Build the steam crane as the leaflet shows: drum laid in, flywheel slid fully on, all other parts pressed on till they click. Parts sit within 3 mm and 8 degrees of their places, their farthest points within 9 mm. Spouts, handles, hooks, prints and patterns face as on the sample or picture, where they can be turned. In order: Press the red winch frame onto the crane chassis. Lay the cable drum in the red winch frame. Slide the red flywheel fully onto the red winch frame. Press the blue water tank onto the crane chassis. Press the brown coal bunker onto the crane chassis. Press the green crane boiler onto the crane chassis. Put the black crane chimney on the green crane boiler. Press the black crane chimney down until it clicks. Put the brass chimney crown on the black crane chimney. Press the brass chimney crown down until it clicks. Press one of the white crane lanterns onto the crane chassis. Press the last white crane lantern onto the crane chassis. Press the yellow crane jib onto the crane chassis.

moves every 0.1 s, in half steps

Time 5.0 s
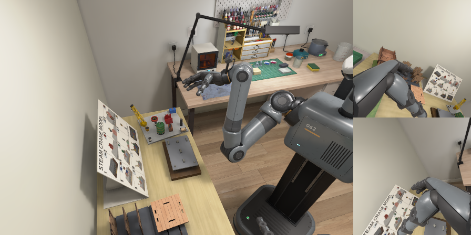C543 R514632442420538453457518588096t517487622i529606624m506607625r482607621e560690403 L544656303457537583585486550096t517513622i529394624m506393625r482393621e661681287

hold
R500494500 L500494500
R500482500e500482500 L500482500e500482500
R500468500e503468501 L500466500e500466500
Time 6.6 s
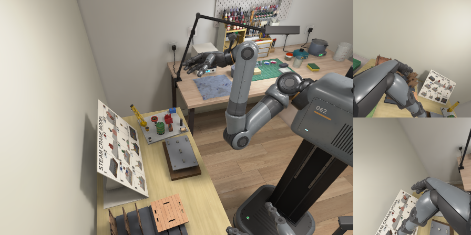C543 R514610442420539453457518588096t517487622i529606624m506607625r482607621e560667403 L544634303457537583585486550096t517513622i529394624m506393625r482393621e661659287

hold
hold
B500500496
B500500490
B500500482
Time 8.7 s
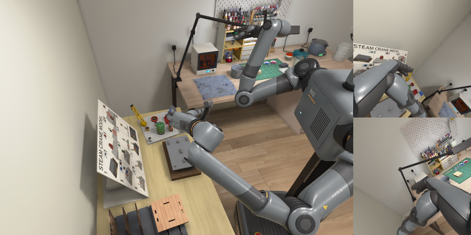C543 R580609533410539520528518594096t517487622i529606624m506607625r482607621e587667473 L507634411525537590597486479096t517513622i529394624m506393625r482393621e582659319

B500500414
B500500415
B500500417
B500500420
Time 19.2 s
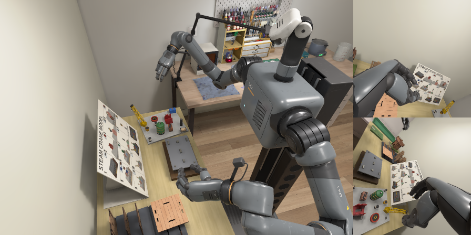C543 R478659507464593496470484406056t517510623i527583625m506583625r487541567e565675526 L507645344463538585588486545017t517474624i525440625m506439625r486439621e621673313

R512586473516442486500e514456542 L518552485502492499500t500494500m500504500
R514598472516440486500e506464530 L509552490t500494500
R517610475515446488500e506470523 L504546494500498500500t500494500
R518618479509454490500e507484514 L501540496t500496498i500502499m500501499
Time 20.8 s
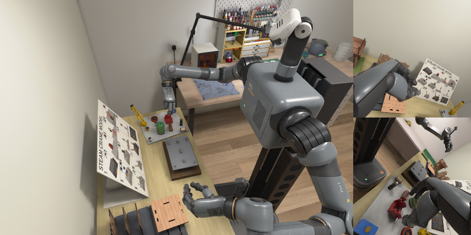C543 R484709499481598494529500404056t517510623i527583625m506583625r487541567e569671531 L509663342459537583586486549004t517464624i524443625m506443625r487443621e631678324

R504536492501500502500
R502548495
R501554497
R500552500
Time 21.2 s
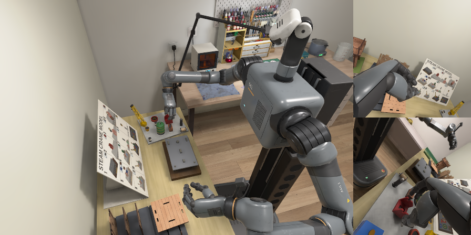C543 R484720498480598494529500404056t517510623i527583625m506583625r487541567e571674529 L509663342459537583586486549004t517464624i524443625m506443625r487443621e631678324

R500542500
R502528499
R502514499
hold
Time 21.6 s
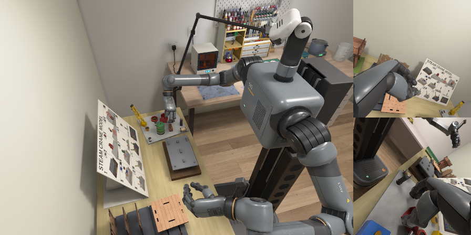C543 R484725498480598494529500404056t517510623i527583625m506583625r487541567e571675528 L509663342459537583586486549004t517464624i524443625m506443625r487443621e631678324

hold
hold
R500480500
R500462500
R500456500
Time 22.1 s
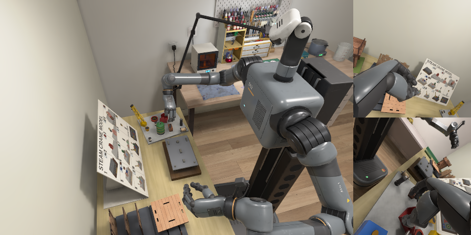C543 R484723498480598494529500404056t517510623i527583625m506583625r487541567e571674529 L509663342459537583586486549004t517464624i524443625m506443625r487443621e631678324

R500460500
R498476501
hold
R500500500
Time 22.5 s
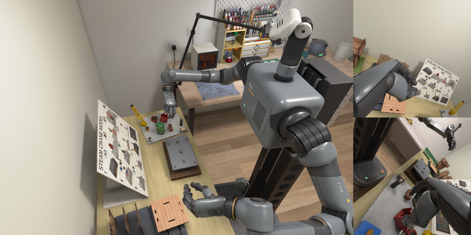C543 R484716498480598494529500404056t517510623i527583625m506583625r487541567e571673530 L509663342459537583586486549004t517464624i524443625m506443625r487443621e631678324

hold
R500498500t500501500
R499488498t500505500i500498500m500498500r500500499
R497476497499502498500t500502500i500499500r500499500
R492472496499508492500t500504500i500498500m500498500
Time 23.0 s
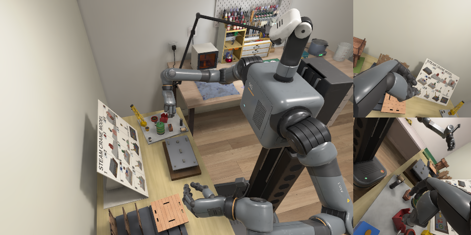C543 R484714497480598494528500404053t517513624i527582625m506583625r487541566e570673530 L509663342459537583586486549004t517464624i524443625m506443625r487443621e631678324

R485472494500516483500t500499500i500499500r500500501
R480478496500522477500i500500501
R475484500499524473500i500501500
R474492505501526472500
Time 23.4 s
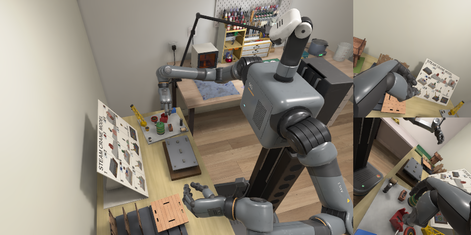C543 R481709497493600496516497401052t517513624i527581625m506581625r487540567e563671530 L509663342459537583586486549004t517464624i524443625m506443625r487443621e631678324

R475496507503526472500
R479502507504524475500
R484506510505520477500
R490508508505516484500
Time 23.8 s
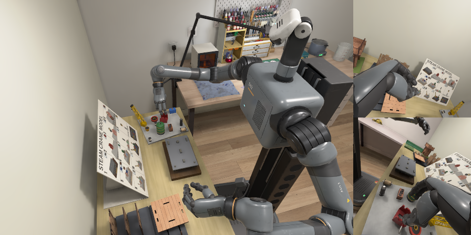C543 R477709498512599497497498400053t517512624i527582625m506581625r487540567e555669528 L509663342459537583586486549004t517464624i524443625m506443625r487443621e631678324

R494508506502512489500
R498508505
R499508503501502497500
R501506502
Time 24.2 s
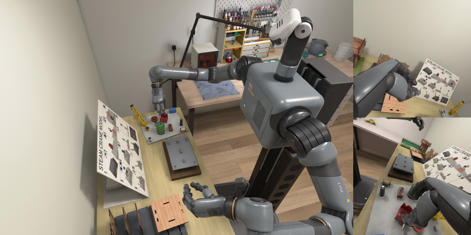C543 R476711500520598498489500401053t517512623i527582625m506581625r487540567e553669527 L509663342459537583586486549004t517464624i524443625m506443625r487443621e631678324

hold
hold
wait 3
R500500500500502500500
hold
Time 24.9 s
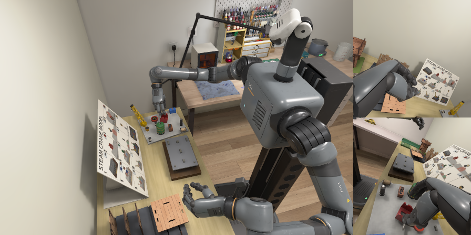C543 R476711500520598498489500401053t517512623i527582625m506581625r487540567e554669527 L509663342459537583586486549004t517464624i524443625m506443625r487443621e631678324

hold
hold
R502502499
hold
R500502500
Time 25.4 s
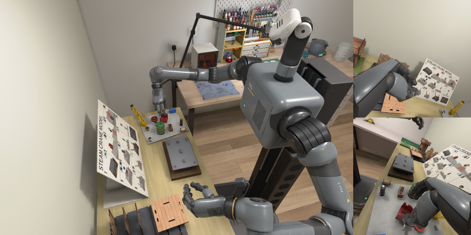C543 R476711500520598498489500401053t517512623i527582625m506581625r487540567e554669527 L509663342459537583586486549004t517464624i524443625m506443625r487443621e631678324

R500504500
R500506500
R500508500
R500510500
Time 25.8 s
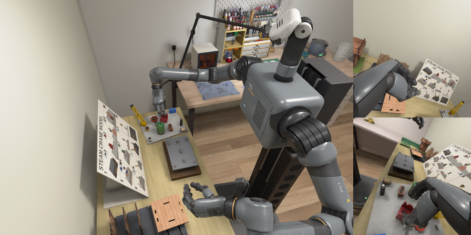C543 R476713500520598498489500401053t517512623i527582625m506581625r487540567e554669527 L509663342459537583586486549004t517464624i524443625m506443625r487443621e631678324

R502512499
R502516499
R500518500
R500520500
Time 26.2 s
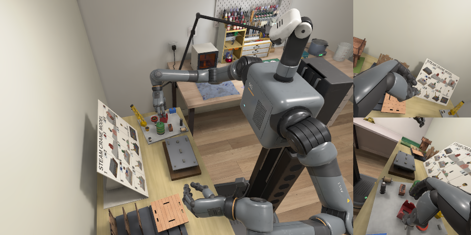C543 R476716500520598498489500401053t517512623i527582625m506581625r487540567e554670526 L509663342459537583586486549004t517464624i524443625m506443625r487443621e631678324

R500522500
R500526500
R500526500
R500524500
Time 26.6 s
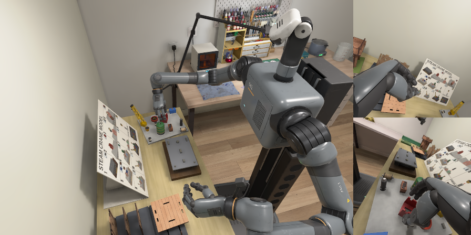C543 R476722500520598498489500401053t517512623i527582625m506581625r487540567e554671525 L509663342459537583586486549004t517464624i524443625m506443625r487443621e631678324

R500520500
R500516500
R500512500
hold
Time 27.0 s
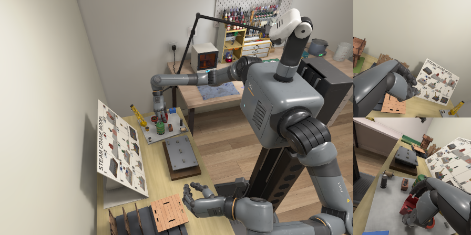C543 R476725500520598498488500401053t517512623i527582625m506581625r487540567e554672524 L509663342459537583586486549004t517464624i524443625m506443625r487443621e631678324

hold
R500500500
hold
Rt500503500i500497500m500497500
R501502497497500499500t500505500i500495500m500495500
R501504497t500505500m500495500
R500504500t500504500i500495500m500495500
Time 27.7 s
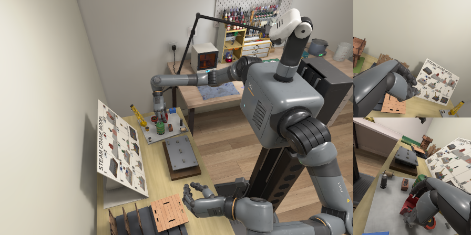C543 R476726499520598497489499401043t517517624i526577625m506576625r487540567e553672524 L509663342459537583586486549004t517464624i524443625m506443625r487443621e631678324

Rt500504500i500495500m500495500
Ri500495500m500495500
Rt499500500i500499500m500499500
Rt500511498i500496499m500496498r500500498
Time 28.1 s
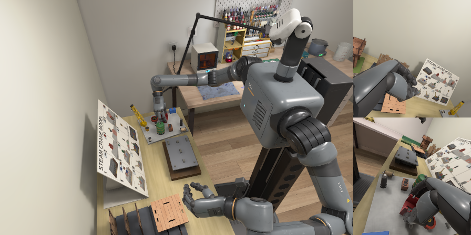C543 R476726499520598497489499401041t517517624i526574625m506574625r487540567e553672524 L509663342459537583586486549004t517464624i524443625m506443625r487443621e631678324

Rt502522496i499491498m500491497r500500497
Rt503528493i499487498m500487496r500500497
R500498500i499488497r500500497
R500488500t503527493i499486497m500485496r500500497
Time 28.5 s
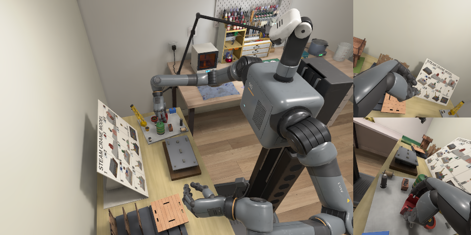C543 R476725499520598497489499401037t517520623i526574625m506573624r487540563e553672524 L509663342459537583586486549004t517464624i524443625m506443625r487443621e631678324

R497472499r500500497
R494448494500502500500i499486497r500500497
R490426484501506502500
R487412462501516502500t503528492r500501497
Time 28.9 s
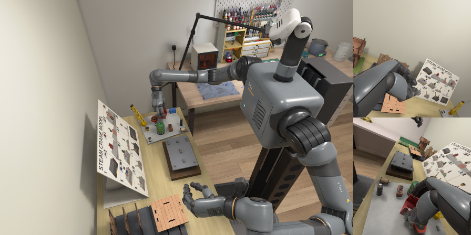C543 R475713497519598497485499401037t517519624i526573624m506573625r487540560e553670525 L509663342459537583586486549004t517464624i524443625m506443625r487443621e631678324

R487408437501528502500
R495420411501538504500
R505438392501544504500r500501498
R517454382501546502500
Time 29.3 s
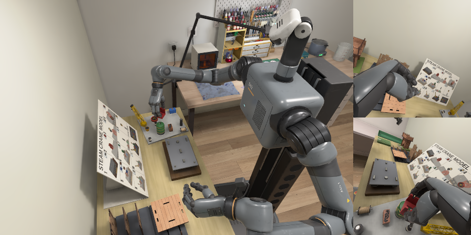C543 R474698480516598493462500408037t517519623i526573625m506573625r487542557e557672526 L509663342459537583586486549004t517464624i524443625m506443625r487443621e631678324

R524466380499548503500
R534478378499548503500
R541488378499550503500e524538471
R550498381498550501500e522544461
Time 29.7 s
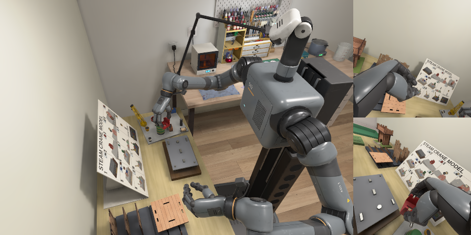C543 R482693451510599488428499430037t517519623i526573625m506573625r487542556e561678522 L509663342459537583586486549004t517464624i524443625m506443625r487443621e631678324

R556504386496550499500e522544452
R561514394496550499500e527546449
R564522408496550499500
R563534430496546499500
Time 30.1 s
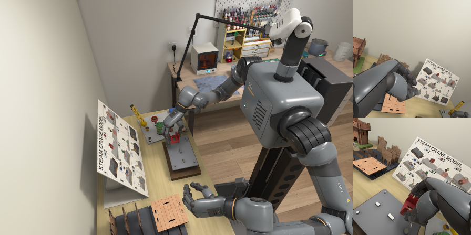C543 R495697429506598482408498460037t517519623i526573625m506573625r487542556e567688511 L509663342459537583586486549004t517464624i524443625m506443625r487443621e631678324

R557544451496538499500
R538544474498524501500
R521540493500512500500
R509530501
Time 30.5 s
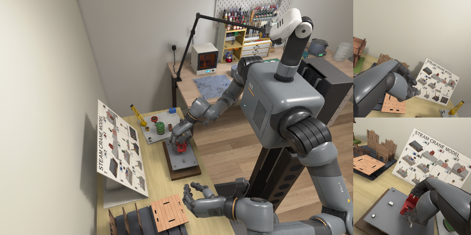C543 R502706424503598480403498475037t517519623i526573625m506573625r487542556e577692506 L509663342459537583586486549004t517464624i524443625m506443625r487443621e631678324

R503518501
hold
hold
hold
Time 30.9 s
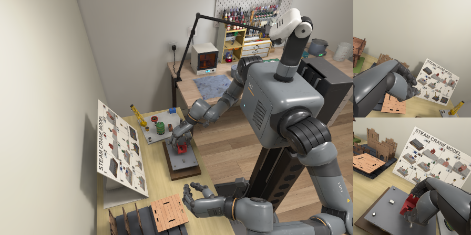C543 R502707424503598480403498475037t517519623i526573625m506573625r487542556e578692506 L509663342459537583586486549004t517464624i524443625m506443625r487443621e631678324

R495504504499498498500
R494510506501498497500
R494512506
R497512503
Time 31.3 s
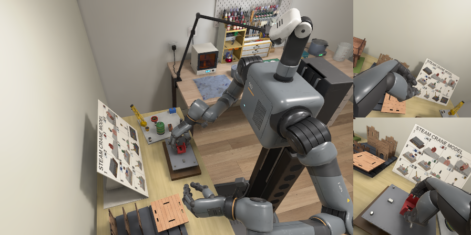C543 R501709425504598480403499474037t517519623i526573625m506573625r487542556e578692507 L509663342459537583586486549004t517464624i524443625m506443625r487443621e631678324

R500512500
R500512500
R500514500
R500516500
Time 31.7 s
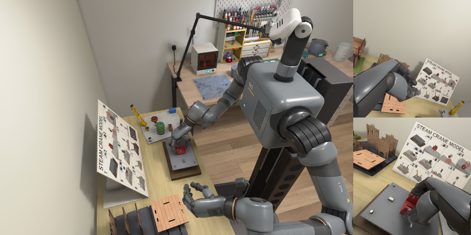C543 R501712425504598480403499474037t517519623i526573624m506573625r487542556e579692507 L509663342459537583586486549004t517464624i524443625m506443625r487443621e631678324

R500518500
R501524502
R501532502
R501538502
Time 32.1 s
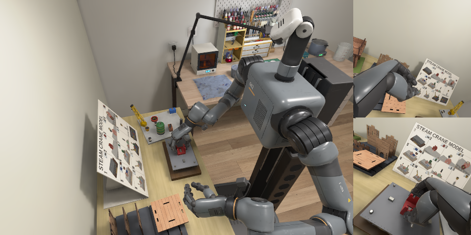C543 R501713425503598479403497474037t517519623i526573624m506572624r487542556e580692507 L510663342459537583586486549004t517464624i524443625m506443625r487443621e631678324

R501536502
hold
hold
R501520502t501515498i499493499m500493499
R501512502t500501500i500500501m500499500
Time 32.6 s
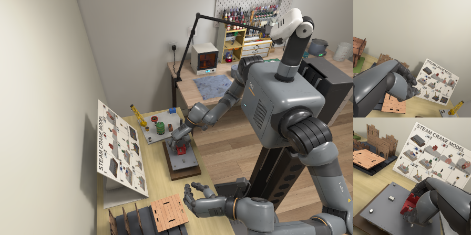C543 R501714425502598479403497474037t517518623i526572624m506572624r487542556e580692507 L510663342459537583586486549004t517464624i524443625m506443625r487443621e631678324

R501508502t500499500i500501500m500501500
R503502501t500499500i500501500m500501500
Rt500498500i500502500m500502500
R502496499t500498500i500502500m500502500
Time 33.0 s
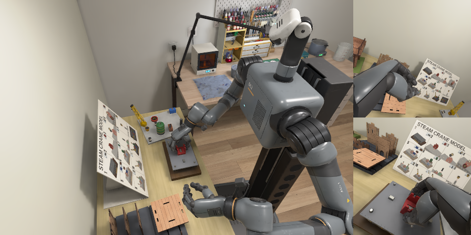C543 R501714425504598480403499474042t517516623i526575625m506575624r487542556e580692507 L509663342459537583586486549004t517464624i524443625m506443625r487443621e631678324

R500496500t500495500i501506500m500506500r500499504
R500494500t500497500i501506500m500506500r500499505
R500490500i500503500m500504500r500500506
R501482502500498500500r500499506
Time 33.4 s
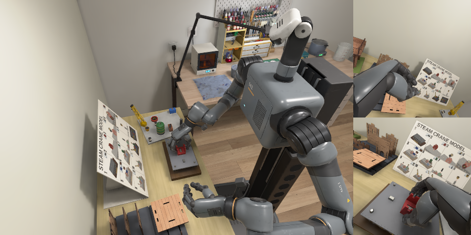C543 R502713425504598480403499474052t517512623i527581625m506581624r487541561e579692507 L509663342459537583586486549004t517464624i524443625m506443625r487443621e631678324

R500460506500494500500r500499505
R500444513502486499500
R500444525503468501500
R500454536505450502500
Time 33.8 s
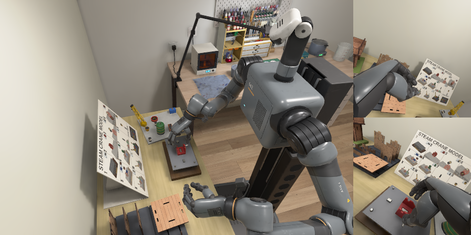C543 R502703428506598482407499463052t517512623i527581625m506581624r487540566e575690511 L509663341459537583586486549004t517464624i524443625m506443625r487443621e631678324

R502464544505442502500
R502474548504440501500t500501500
R502482550504440499500
R502486550503440497500
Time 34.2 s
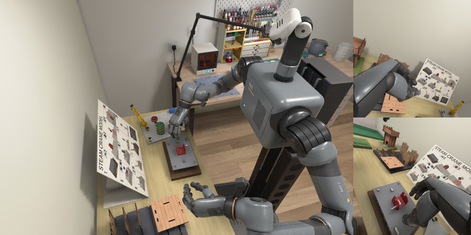C543 R502697438511599490432500427051t517513623i527580625m506581624r487540566e570679523 L509663342459537583586486549004t517464624i524443625m506443625r487443621e631678324

R503490552501438496500
R504494556500438494500
R504496560500438494500e478474516
R504500560497440492500
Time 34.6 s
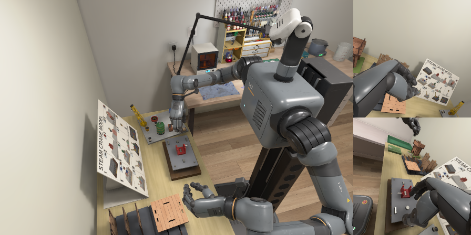C543 R503695448516599497466502406051t517513623i527580625m506581624r487540566e566672530 L509663342459537583586486549004t517464624i524443625m506443625r487443621e631678324

R504506562497440491500
R504510568499440490500
R504522579499442490500
R505536583497448491500e483474512
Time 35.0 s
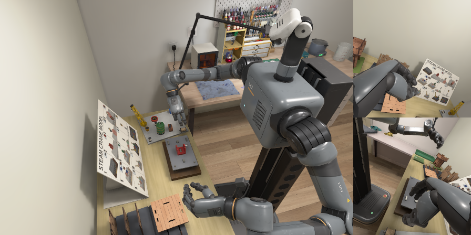C543 R504697465522597504515501401051t517513623i527580625m506581624r487540566e561667531 L509663342459537583586486549004t517464624i524443625m506443625r487443621e631678324

R505552570497468492500e496472518
R504562549501488496500e508486512
R505556526
R501540508
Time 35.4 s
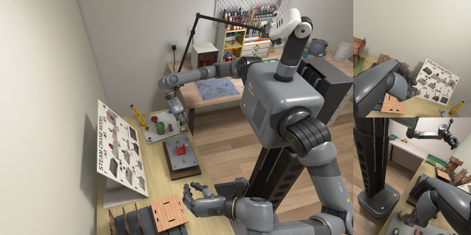C543 R505708476525597506530499404051t517513623i527580625m506581624r487540566e562664534 L509663342459537583586486549004t517464624i524443625m506443625r487443621e631678324

R501526502
R500516500
hold
R500502500
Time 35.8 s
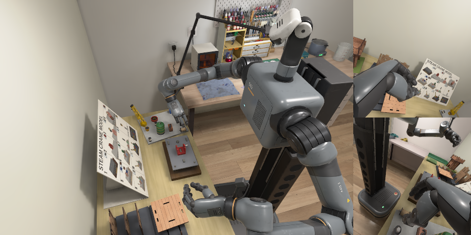C543 R505712476525597507529499404051t517513623i527580625m506581624r487540566e562665533 L509663342459537583586486549004t517464624i524443625m506443625r487443621e631678324

hold
hold
R502510499t500505500i500495500m500495500
R501522497501500502500
R501538497t500505500i500495500
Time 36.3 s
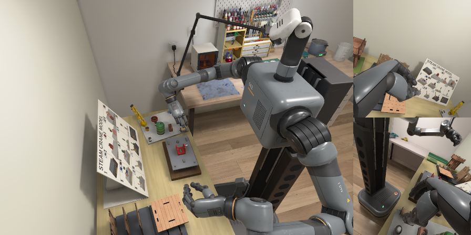C543 R505714476524597507530499404044t517516623i526577625m506577624r487540566e562666533 L509663342459537583586486549004t517464624i524443625m506443625r487443621e631678324

R500548500t500504500i500495500m500496500
R500554500t500504500i500495500m500496500
R500552500i500495500m500496500
R500542500t500504500i500495500m500496500
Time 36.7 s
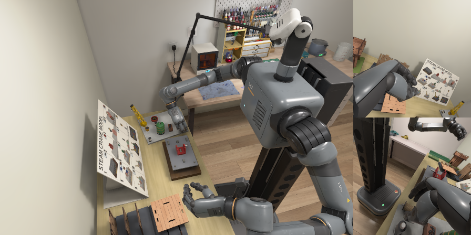C543 R505724476524597507529499404035t517520623i526572625m506573624r487540566e563669530 L509663342459537583586486549004t517464624i524443625m506443625r487443621e631678324

R502528499t500504500i500495500m500496500
R499514498t500504500i500495500m500496500
Rt500504500i500495500m500496500
R500500500t500504500i500495500m500496500
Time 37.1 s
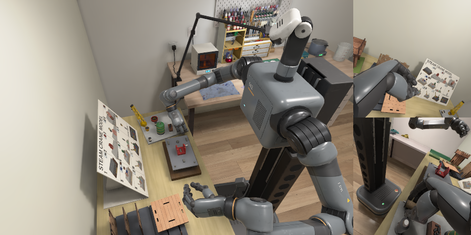C543 R505729476524597507529500404024t517525624i525565625m506567624r487540566e563671529 L509663342459537583586486549004t517464624i524443625m506443625r487443621e631678324

Rt500504500i500495500m500496500
Rt500504500i499495500m500496500
Rt500499500i500499500m500496500
Rt500505499i500497499m500499500
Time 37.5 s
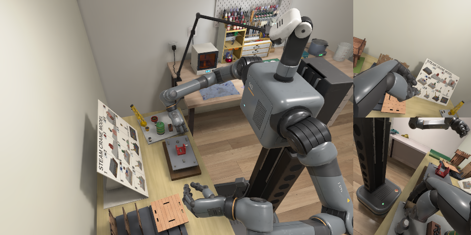C543 R505729476524597507529500404019t517527624i525561625m506563625r487540566e563671530 L509663342459537583586486549004t517464624i524443625m506443625r487443621e631678324

R500498500t501516495i499492497m500495497r500500498
R500488500t502526491i499488495m500491495r500500497
R500474500t503527490i499486495m500489495
R499454498500502500500i499485495r500500497
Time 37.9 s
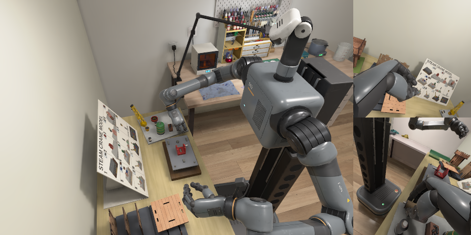C543 R505728476524597507529500404015t516530623i525561625m506562623r487540564e563670530 L509663342459537583586486549004t517464624i524443625m506443625r487443621e631678324

R499436492r500500497
R498422475501502496500
R495416455501502491500i499485494r500500497
R491424431501502489500
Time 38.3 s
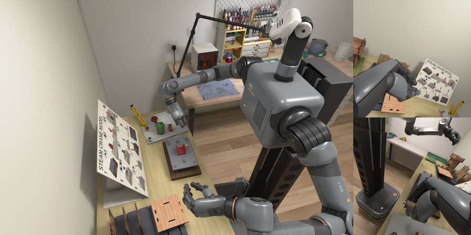C543 R505713472526596507528499404015t516530623i525561625m506562623r487540561e560667531 L509663342459537583586486549004t517464624i524443625m506443625r487443621e631678324

R489440413501502489500
R491458401501502489500r500501498
R492470397500502487500
R491480395500504487500
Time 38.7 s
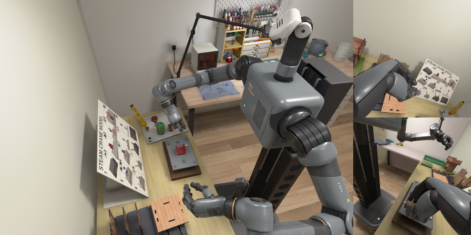C543 R503701453534594507527498404014t516530623i525560625m506562623r487541558e547669522 L509663342459537583586486549004t517464624i524443625m506443625r487443621e631678324

R490486396500504487500t504525491r500501499
R491496401501504489500
R494502413499502490500
R496508438499502492500
